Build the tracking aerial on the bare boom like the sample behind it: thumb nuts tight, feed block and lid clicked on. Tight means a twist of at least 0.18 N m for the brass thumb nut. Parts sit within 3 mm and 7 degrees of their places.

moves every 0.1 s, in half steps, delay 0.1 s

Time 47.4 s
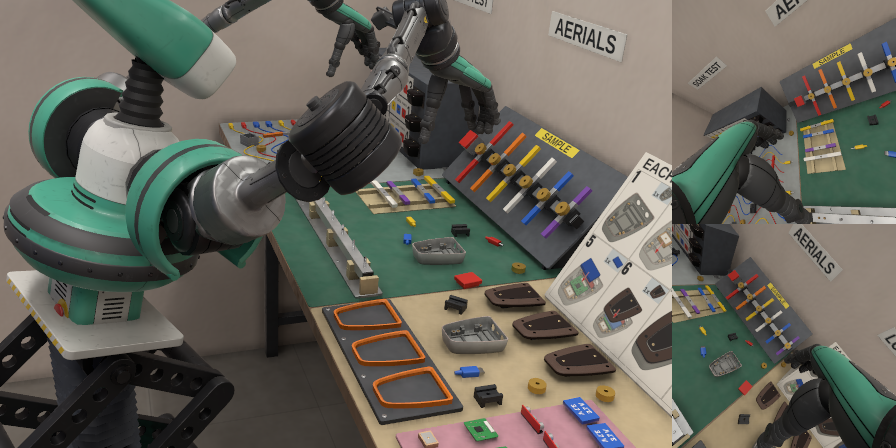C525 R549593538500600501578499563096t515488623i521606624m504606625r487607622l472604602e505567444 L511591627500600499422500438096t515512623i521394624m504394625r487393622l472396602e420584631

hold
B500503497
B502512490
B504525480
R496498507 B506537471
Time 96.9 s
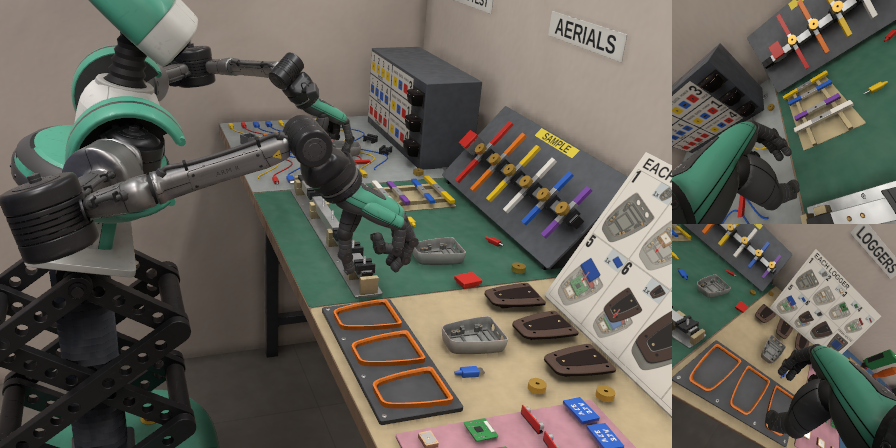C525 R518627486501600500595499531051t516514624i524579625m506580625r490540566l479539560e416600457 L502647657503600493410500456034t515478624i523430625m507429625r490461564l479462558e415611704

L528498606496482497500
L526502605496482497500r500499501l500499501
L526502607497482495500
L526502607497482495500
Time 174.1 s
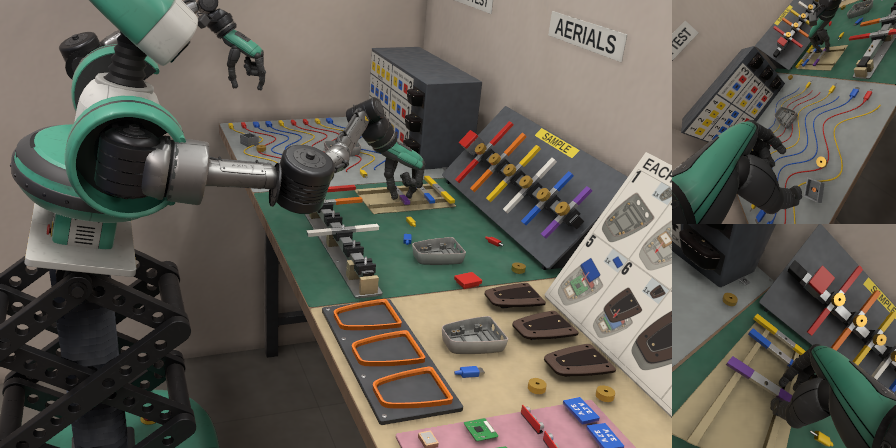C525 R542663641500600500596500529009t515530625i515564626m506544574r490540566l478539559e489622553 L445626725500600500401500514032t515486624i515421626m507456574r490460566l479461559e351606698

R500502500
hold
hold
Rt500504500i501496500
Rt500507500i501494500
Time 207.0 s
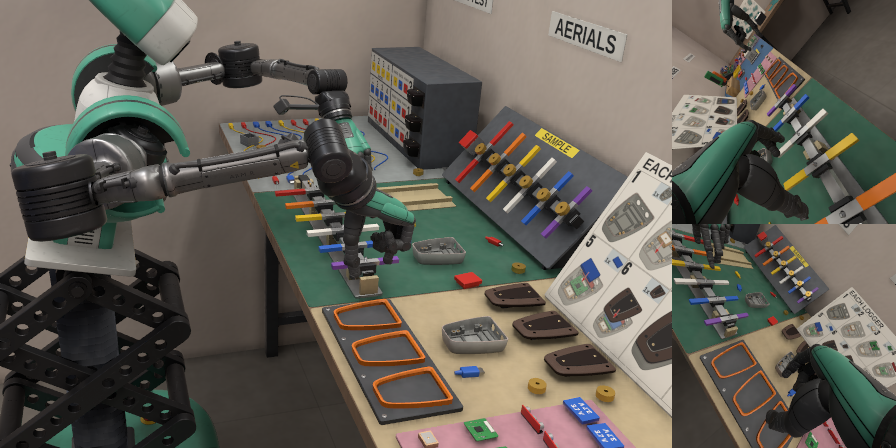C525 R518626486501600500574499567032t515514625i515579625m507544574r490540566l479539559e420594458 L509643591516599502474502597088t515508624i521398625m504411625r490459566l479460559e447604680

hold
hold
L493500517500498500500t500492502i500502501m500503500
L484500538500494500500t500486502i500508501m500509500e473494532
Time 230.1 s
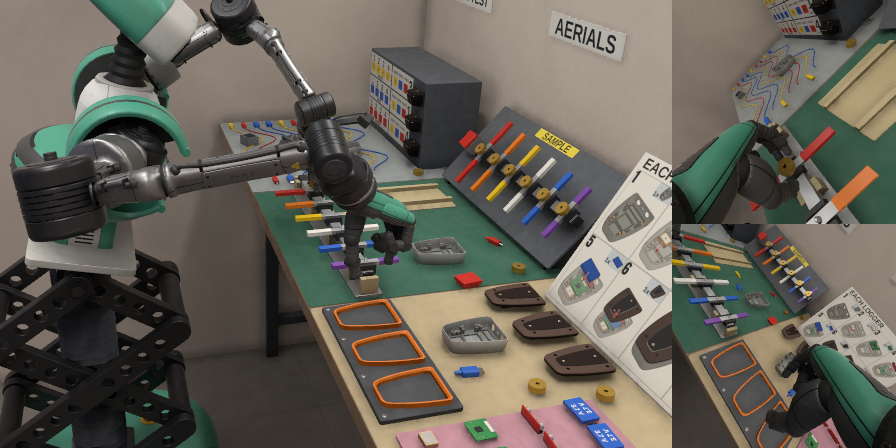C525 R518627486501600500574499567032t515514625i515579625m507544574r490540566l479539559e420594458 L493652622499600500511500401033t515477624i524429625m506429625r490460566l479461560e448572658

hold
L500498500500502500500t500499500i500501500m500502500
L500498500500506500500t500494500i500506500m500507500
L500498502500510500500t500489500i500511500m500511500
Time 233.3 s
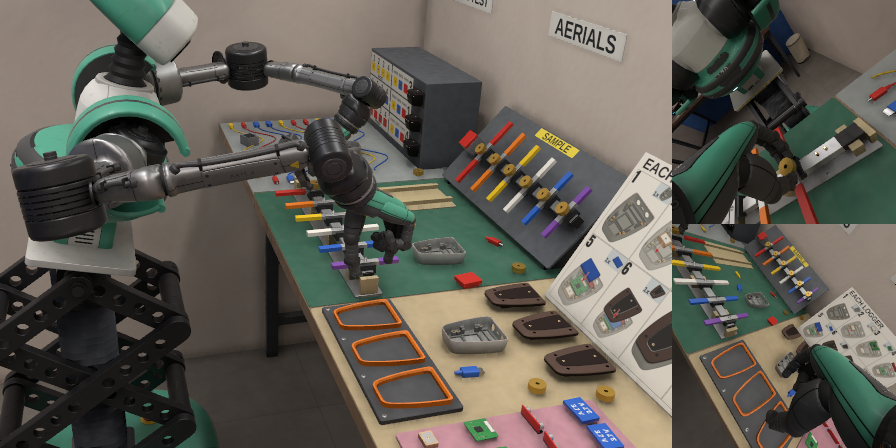C525 R518626486501600500574499567032t515514625i515579625m507544574r490540566l479539559e420594458 L493652623500600497599501517017t517469624i524437625m507436625r490457556l478459551e452600671

L498498498504544501500
Lt497483494
hold
Lt498484495i499507498
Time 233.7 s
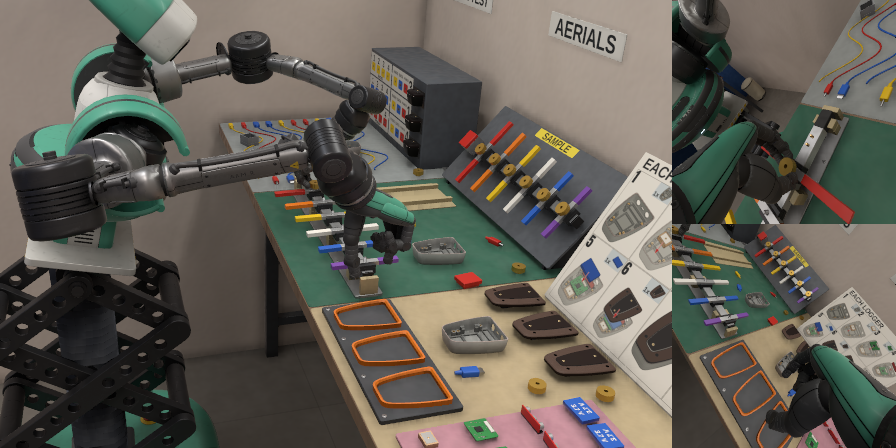C525 R518627486501600500574499567032t515514625i515579625m507544574r490540566l479539559e420593458 L493652622499600498597500476017t517468624i524437625m507436625r490457556l478459551e454596665

L500498498502496500500t499492498i500503499m500504498
L500498500502490498500t501500500i500499500m500501500e500490498
L500498500502474498500t501501500m500499500
L500496500502450500500t500502500i499499500m500499500
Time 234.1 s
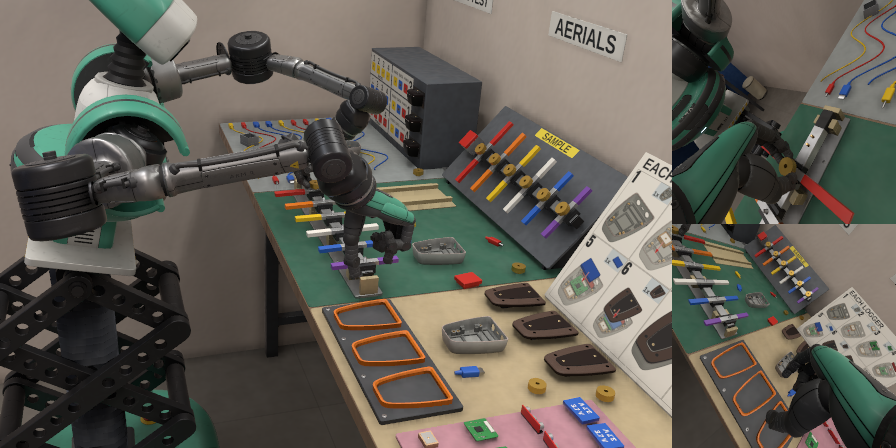C525 R518627486501600500574499567032t515514625i515579625m507544574r490540566l479539559e420594458 L493652622499600498598500479018t516469624i524436625m507435626r490457556l478459551e454595665

L502496502500422500500t500502500i500498500m500498500e482506538
L500498502500398500500t500503500i500497500m500497500
L499498504500386500500t499506500i500494500m500495500r500502503l500501503e457498570
L497498504500384500500i500495500r500502506
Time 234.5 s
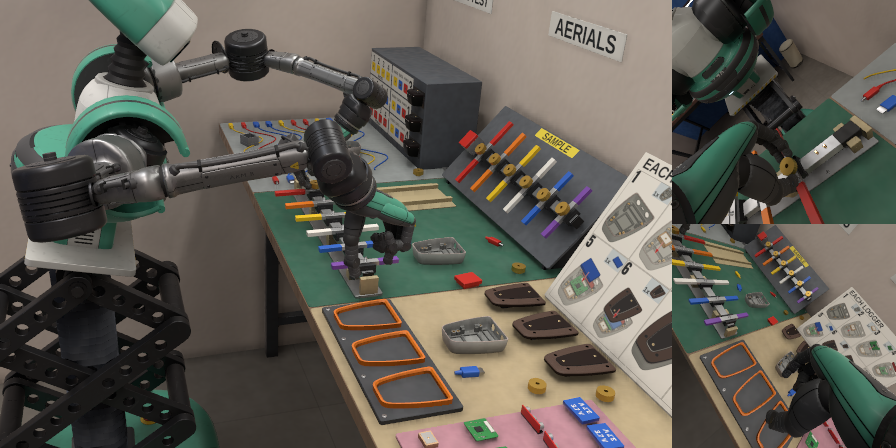C525 R518627486501600500574499567032t515514625i515579625m507544574r490540566l479539559e420594458 L494651622500600499595500532024t516472624i524433625m507433626r490457556l478459551e451596673

L498498502500382500500t499504500i500498500r500502506l501503504e431488580
L498500502500382500500r500500503l501501504
L498500502500382498500r500500502l501501504e417476568
L498500502500382498500r500500502l500499503
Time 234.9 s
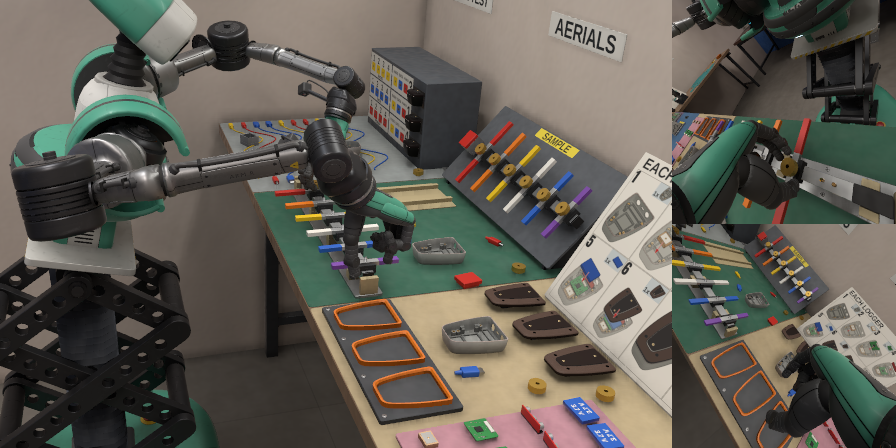C525 R518626486501600500574499567032t515514625i515579625m507544574r490540566l479539559e420594458 L493651623499600500538500593033t515477624i524429625m507429626r490460562l478461556e437594688

L498498502498390498500r500500502l500500502e423458537
L496498499498400498500r500500502
L496498499500410498500r500500502
L498498498500422498500e469424481
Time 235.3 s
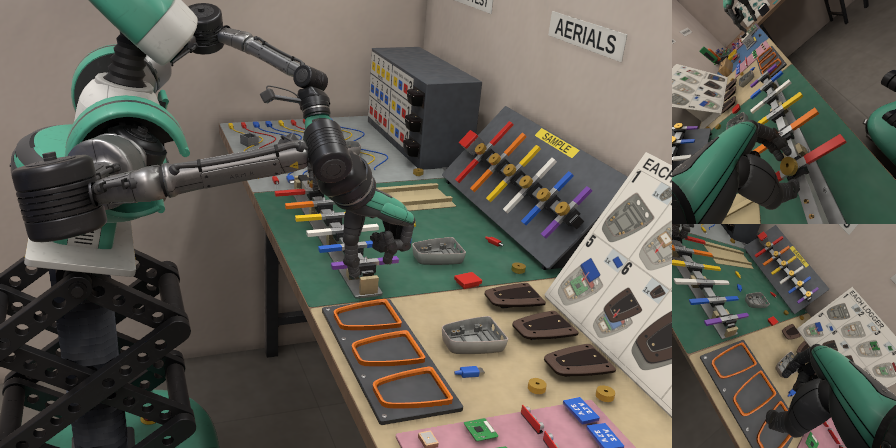C525 R518627486501600500574499567032t515514625i515579625m507544574r490540566l479539559e420594458 L493651623499600500459500591033t515477624i524429625m507429626r490460564l478461559e422585697

L498500498500432500500
L498498500500436500500
L498500500500436500500e498444461
L500500498500434500500e509484483
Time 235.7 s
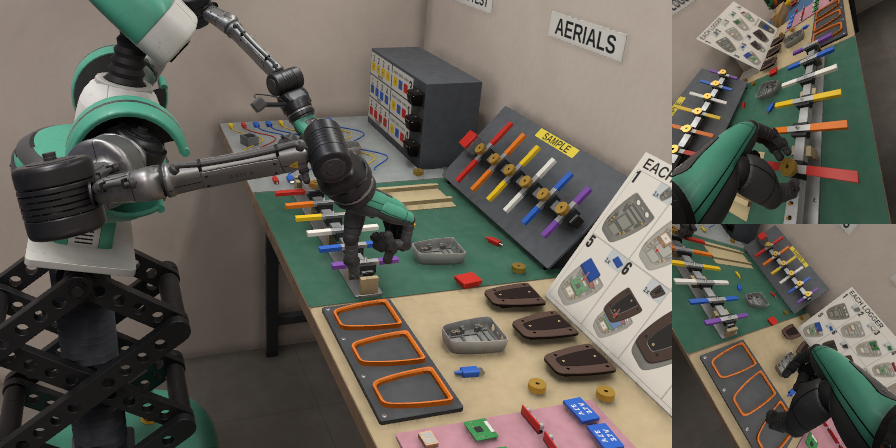C525 R518626486501600500574499567032t515514625i515579625m507544574r490540566l479539559e420594458 L493652623500600500419500558033t515477624i524429625m507429626r490460566l478461559e417569690

L500500498500432500500e520514499
L502500500500428500500e532528503
L502500500500414500500e549520483
L500500498500396500500
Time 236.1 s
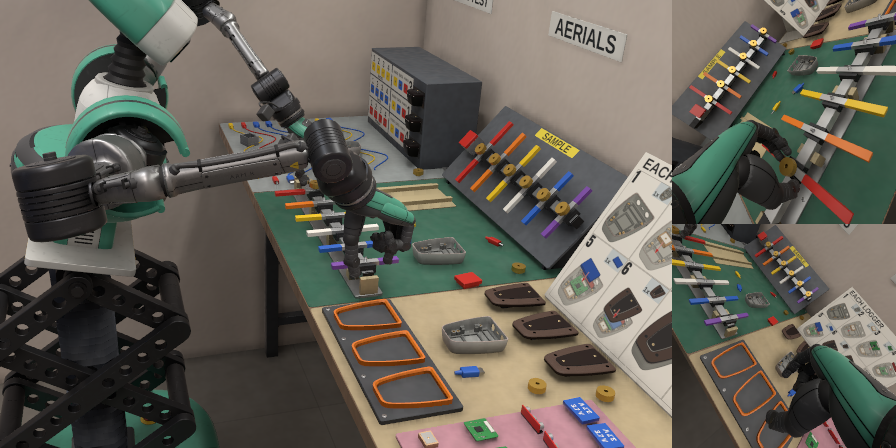C525 R518626486501600500574499567032t515514625i515579625m507544574r490540566l479539559e420594458 L492652622499600500401499513033t515477624i524429625m507429626r490460566l478461559e421569689

L501498496500384498500e572474416
L501498496502382500500
L500500498502382500500e570490404
L500504498500382500500
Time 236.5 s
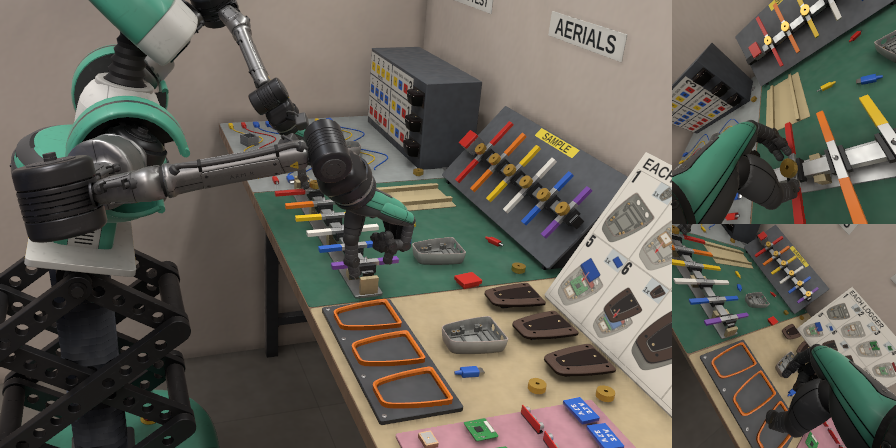C525 R518627486501600500574499567032t515514625i515579625m507544574r490540566l479539559e420594458 L493652622500600499422499438033t515477624i524429625m507429626r490460566l478461559e435567675

L500502498500382500500e555514421
L498502498500384502500
L500500498500420502500
L500500498500466502500
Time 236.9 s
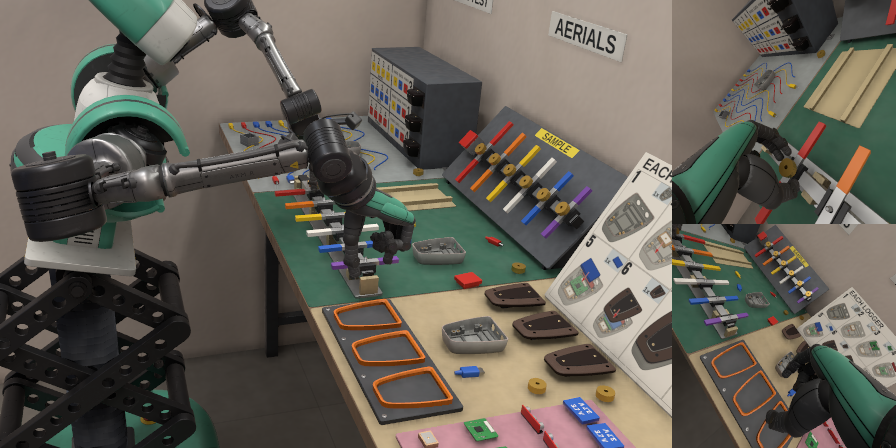C525 R518627486501600500574499567032t515514625i515579625m507544574r490540566l479539559e420594458 L493652622500600499496499400033t515477624i524429625m507429626r490460566l478461559e446570659

hold
hold
L498500500500502500500t500499500i500501500m499503499
L500500500500504500500t500493500i500507500m499508499
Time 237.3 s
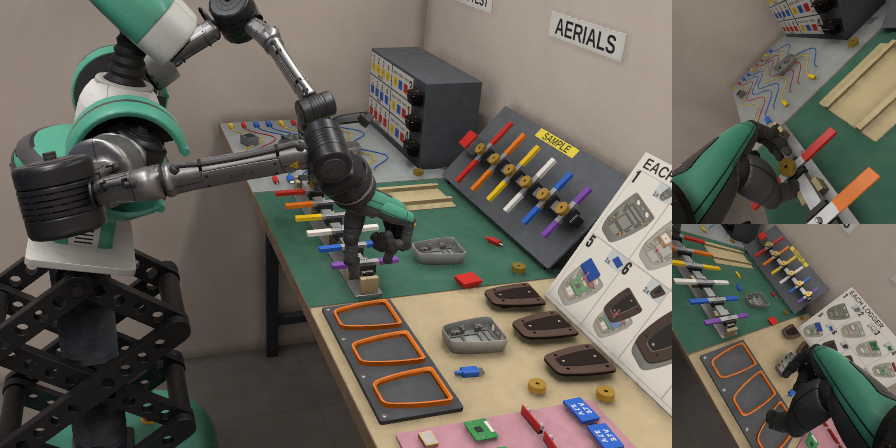C525 R518626486501600500574499567032t515514625i515579625m507544574r490540566l479539559e420594458 L493652622499600499511499401033t515477624i524429625m507429626r490460566l478461559e448571657

L500498502500510500500t500491500i500509500m500508500
L500498502500516500500t500495499i500502500m500502500
L500498500500530500500t501490497i499504499m500504498r500500497l501499498e489488508
L500500500500546500500t501483494i498507497m500507496
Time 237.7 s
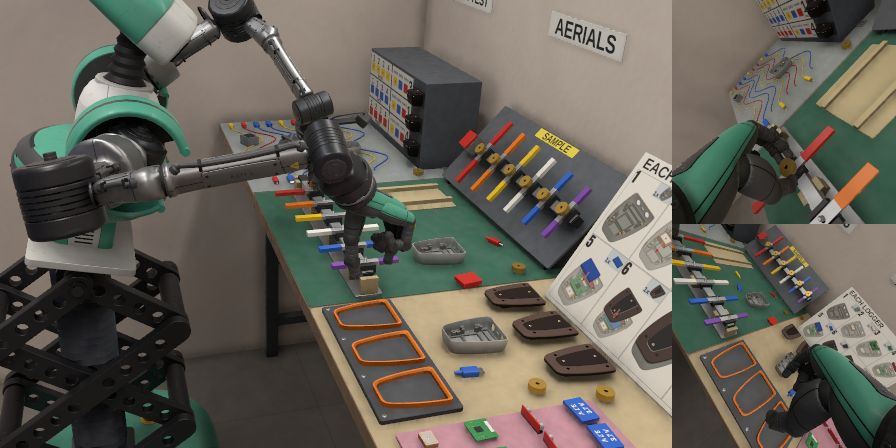C525 R518626486501600500574499567032t515514625i515579625m507544574r490540566l479539559e420594458 L493652622499600500505500400021t515471624i524435626m506435625r490460566l478461559e447571658

L498498500500572500500m500508497r500500497l501499497
L498498502500596500500t500484495i499508498m500509497r500500497e459482554
L498498502498608500500l500500498
L498498502498608500500r500500497l500500498e441496580
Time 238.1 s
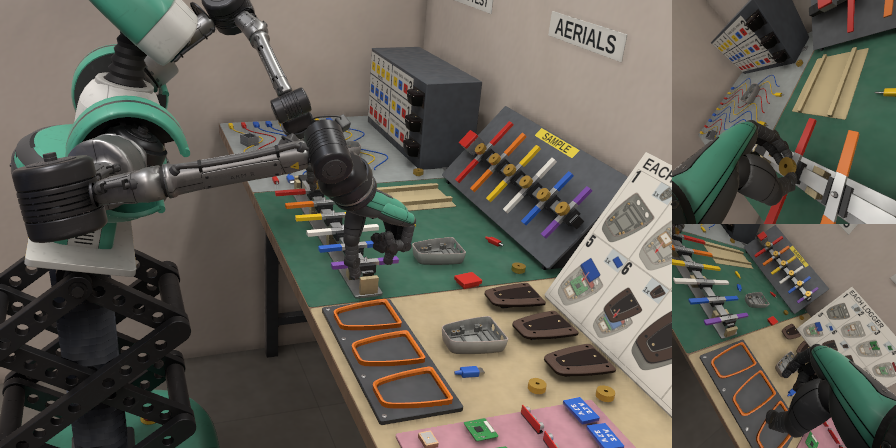C525 R518627486501600500574499567032t515514625i515579625m507544574r490540566l479539559e420594458 L493652622499600500455499410017t516468623i523436625m506436624r490460562l479460556e442567665

L500498502500608500500l500500498
L500498502500608500500r500499497l500499498e434522587
L500498502500608500500
L498498502498606500500r500499498l500499498e436536571
